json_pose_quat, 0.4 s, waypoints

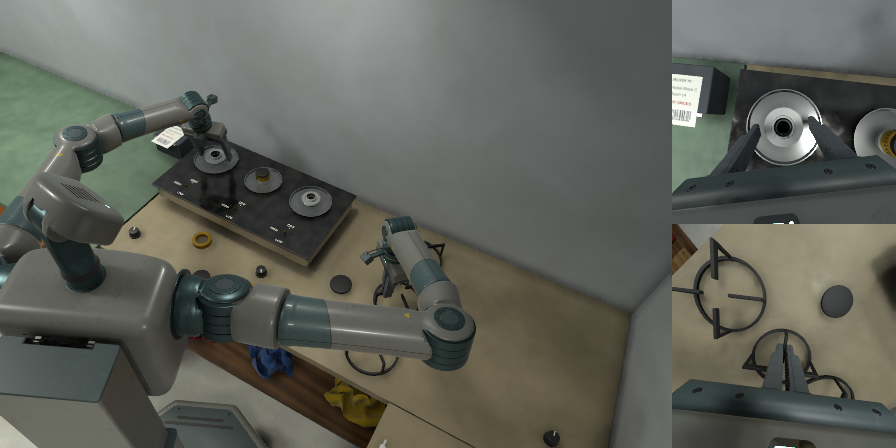R 365 -598 934, 0 0 -100, 94 35 0, 5. L 835 -9 979, 30 -5 -95, -17 -99 0, 88. Base. Camera -449 -463 2116, 66 2 -75, 7 -100 4
{"right": {"position": [0.365, -0.598, 0.934], "rotation": [0.001, -0.572, -0.821, -0.001], "gripper": 0.005}, "left": {"position": [0.835, -0.009, 0.979], "rotation": [0.013, 0.984, -0.084, 0.155], "gripper": 0.088}, "base": [0.000, 0.000, 0.000]}

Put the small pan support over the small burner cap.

{"right": {"position": [0.419, -0.533, 1.021], "rotation": [0.000, -0.571, -0.821, 0.000], "gripper": 0.000}, "left": {"position": [0.737, -0.047, 1.029], "rotation": [0.015, 0.985, -0.088, 0.150]}}
